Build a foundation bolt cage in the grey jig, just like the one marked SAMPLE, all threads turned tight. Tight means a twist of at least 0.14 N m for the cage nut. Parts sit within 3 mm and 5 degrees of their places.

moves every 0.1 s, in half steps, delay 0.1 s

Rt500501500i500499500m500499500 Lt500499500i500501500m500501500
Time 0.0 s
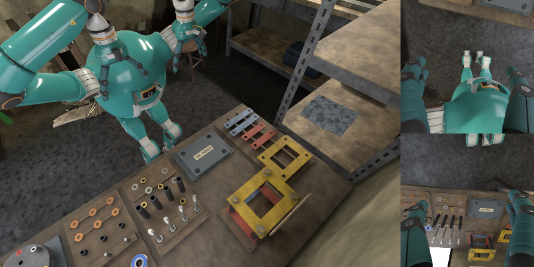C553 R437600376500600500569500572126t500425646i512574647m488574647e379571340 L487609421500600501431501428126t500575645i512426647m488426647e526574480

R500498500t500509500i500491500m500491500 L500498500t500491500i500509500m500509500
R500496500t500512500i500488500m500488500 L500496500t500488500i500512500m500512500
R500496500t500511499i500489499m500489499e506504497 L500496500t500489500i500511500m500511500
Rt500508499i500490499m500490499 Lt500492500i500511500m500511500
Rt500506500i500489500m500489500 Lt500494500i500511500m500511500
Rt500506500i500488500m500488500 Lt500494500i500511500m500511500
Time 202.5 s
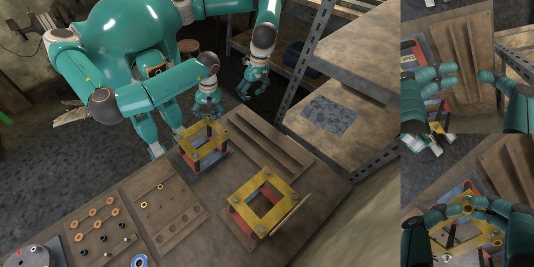C553 R503644378500600500600500498012t500484630i512512630m488513631e439588341 L546634396500600500592500539027t500523629i512478630m488478630e560574469

R500500500500610500500
R500500500500610500500
R500500500500608500500
R501500498500608500500
R501500498500610500500e500502500
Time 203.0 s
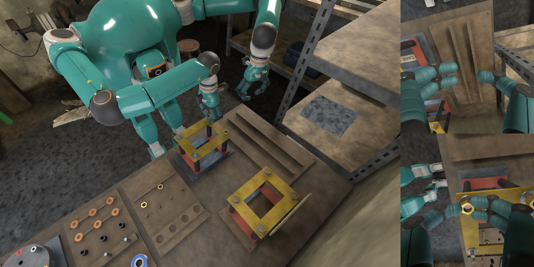C553 R503644378500600500549500413011t500484630i512512630m488513631e439590341 L546634396500600500592500539027t500523629i512478630m488478630e560574469

R501500498500610500500
R501500498500608500500
R500500500501602498500
R500500500501564498500
R500500500500522500500
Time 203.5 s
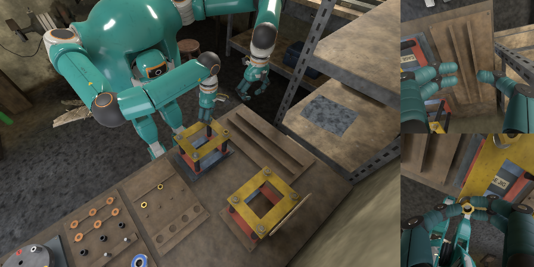C553 R503644377500600500453500412011t500484630i512512630m488513631e439592341 L546634396500600500592500539027t500523629i512478630m488478630e560574469

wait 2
R500500500500500500500t500503498i500497498m500496498
Rt500501499i500499499m500499499
Rt500499500i500501500m500501500
Rt500498500i500502500m500502500
Rt500497500i500504500m500504500
Rt500496500i500504500m500504500
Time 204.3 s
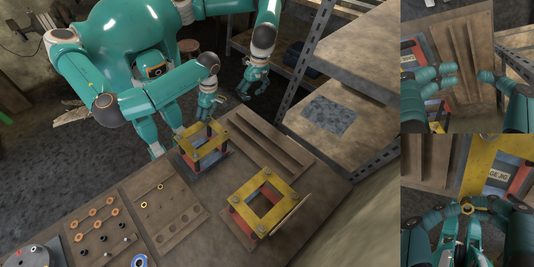C553 R503644378500600500444500417015t500482630i512514630m488515630e439593341 L546634396500600500592500539027t500523629i512478630m488478630e560574469

hold
Rt500499500i500503500m500502500
R500496500t500501500
R500482500
R497468496500496500500t500497499i500504500m500504500
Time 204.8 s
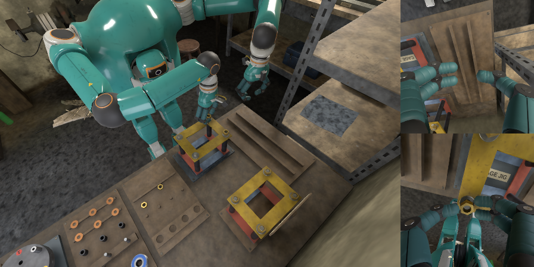C553 R503643377500600500444500417021t500480630i512518630m488518631e439592341 L546634396500600500592500539027t500523629i512478630m488478630e560574469

R486466483500474500500i500504500
R474472469500448500500t500497500e471476474
R462482453500424500500
R454494442500408500500
R451502440500402500500
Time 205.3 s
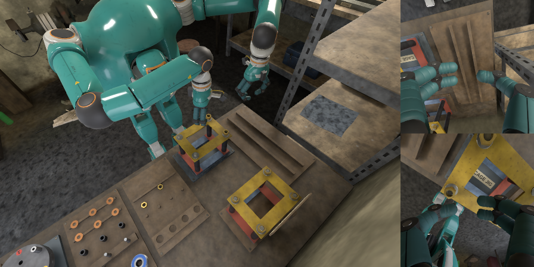C553 R497636369500600500486500401028t500477630i512522630m488522631e433587336 L546634396500600500592500539027t500523629i512478630m488478630e560574469

R451502440499400502500
R451502440499400502500
R451502440502400501500
R451500440500400500500
R451500440500400500500
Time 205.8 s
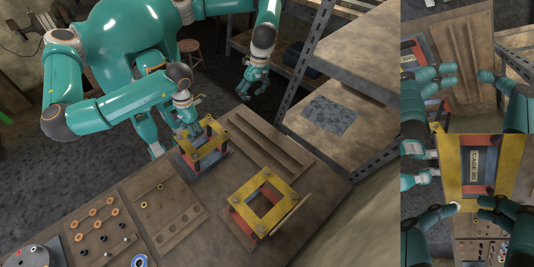C553 R483637353500600500572500430029t500477630i512522630m488522631e416588327 L546634396500600500592500539027t500523629i512478630m488478630e560574469

R451502440499400502500e438490484
R451506440499402502500e439490486
R453512441500406500500
R453520441500408500500
R450534438499412502500
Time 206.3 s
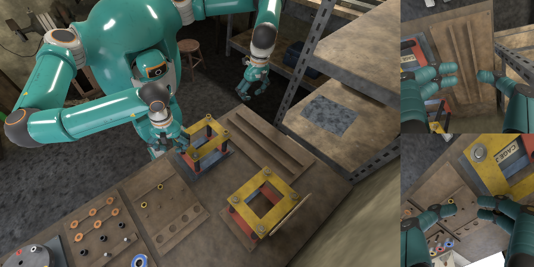C553 R470639337500600501599500514029t500477630i512522630m488522631e398586323 L546635396500600500592500539027t500523629i512478630m488478630e560574469

R447548436499416502500
R447558436500420500500
R447560436498420499500
R447560436498418499500
R448558437500424500500
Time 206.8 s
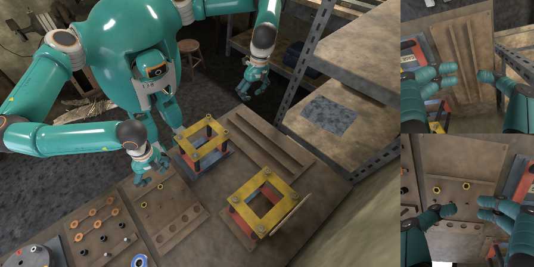C553 R455653319500600500560500580029t500477630i512522630m488522631e382591322 L546634396500600500592500539027t500523629i512478630m488478630e560574469

R451554440500452500500e463506505
R455550445498480499500
R467536461
R479524477
R491510488
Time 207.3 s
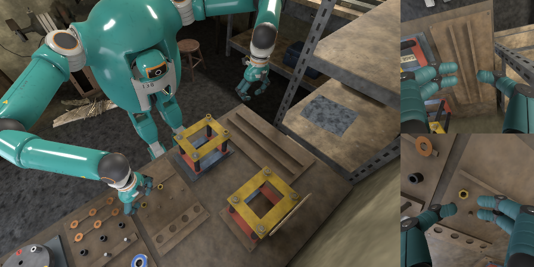C553 R444665305501600500534500594029t500477630i512522630m488522631e373594324 L546634395500600500592500539027t500523629i512478630m488478630e560574469

hold
hold
hold
R501516498500502500500
R503534499500506500500
R503542499502506501500
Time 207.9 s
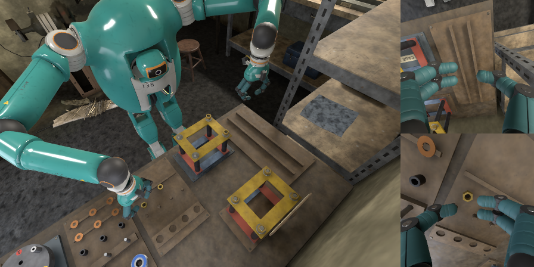C553 R443669304500600500535500594029t500477630i512522630m488522631e372595324 L546634396500600500592500539027t500523629i512478630m488478630e560574469

R503538499500504500500
R501532498
R502526501
R500514500
hold
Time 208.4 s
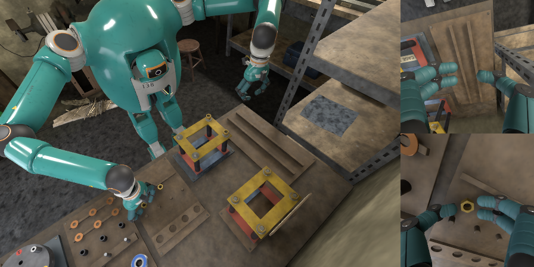C553 R444678304500600500538500593029t500477630i512522630m488522631e374600324 L546634396500600500592500539027t500523629i512478630m488478630e560574469

hold
Rt500506500i500496500m500496500
Rt500507500i500495500m500495500
Rm500495500
Rt500503500i500495500m500495500
Rt500502500i500495500m500495500
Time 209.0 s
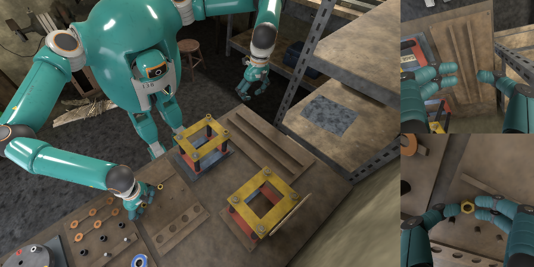C553 R443678304500600500538500593019t500483630i512518630m488518631e374600324 L546634396500600500592500539027t500523629i512478630m488478630e560574469

Rt500502500i500495500m500495500
Rt500498499i500501500m500495500
Ri500501500m500495500
Rm500495500
Rt500501500m500500499
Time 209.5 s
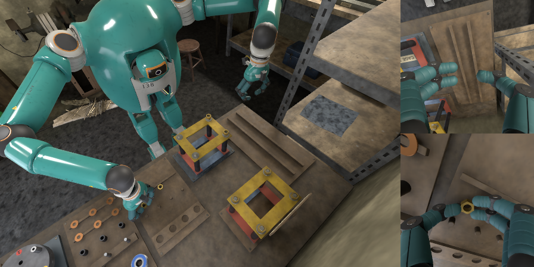C553 R443678304500600500538500593015t500482629i512516631m488511631e374600324 L546634396500600500592500539027t500523629i512478630m488478630e560574469

Rt500503499i500498499m500499499
hold
Rt500503499i500497499
Rm500498499
Rt500503499i500497499
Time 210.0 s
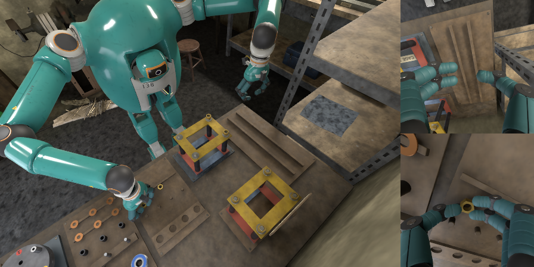C553 R443678304500600500538500593012t500483629i512515630m488510630e374600324 L546634396500600500592500539027t500523629i512478630m488478630e560574469

hold
Rt500504499i500496499m500497499
hold
R500490500
R503480502t500504498i500496498
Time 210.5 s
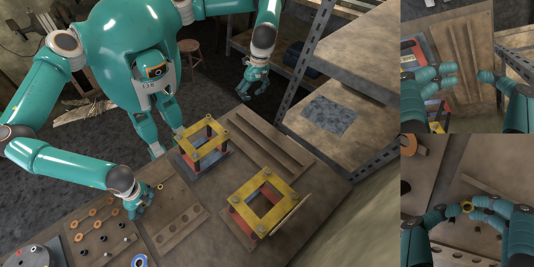C553 R443678304500600500538500593011t500484629i512515631m488509630e374600324 L546634396500600500592500539027t500523629i512478630m488478630e560574469

R511470509500494500500
R522464519499484502500
R538452530500474500500
R551440540502466501500
R557434546502462501500
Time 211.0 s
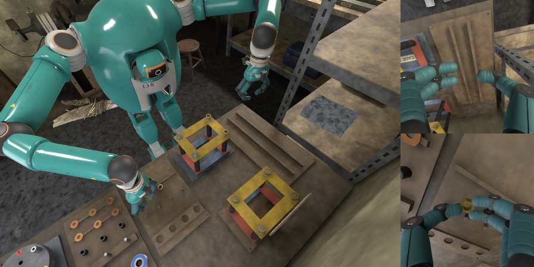C553 R448669308500600500527500596011t500484629i512515631m488509630e377597323 L546634396500600500592500539027t500523629i512478630m488478630e560574469

R559432547500460500500
R558432548500458500500e550468496
R558432548500458500500
R559432547500460500500
R559438547500460500500
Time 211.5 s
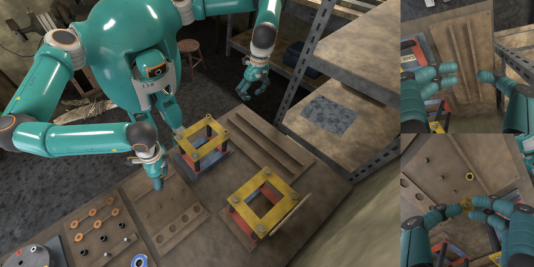C553 R464650321500600500489500599011t500484629i512515631m488509630e390589322 L546634395500600500592500539027t500523629i512478630m488478630e560574469

R557452546500450500500
R553470541500438500500
R549486539500422500500
R549496539500410500500
R549502539500404500500m500497498
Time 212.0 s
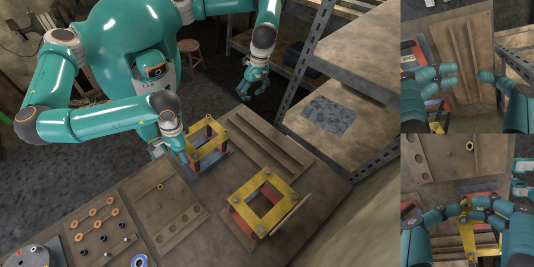C553 R479639333500600500439500579011t500484629i512515631m488509630e405585324 L546634396500600500592500539027t500523629i512478630m488478630e560574469

R549504539500406500500i500495498
R539506533500422500500t500505498m500496498e543496513
R529504523500444500500
R515500511501470498500
hold
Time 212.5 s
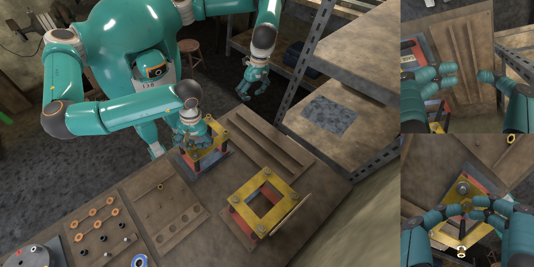C553 R491640342500600500401499515010t500484629i512515631m488509630e418586328 L546635396500600500592500539027t500523629i512478630m488478630e561574469

Rt500503498i500496498m500498498
R500502500
Rm500498499
hold
R499502493
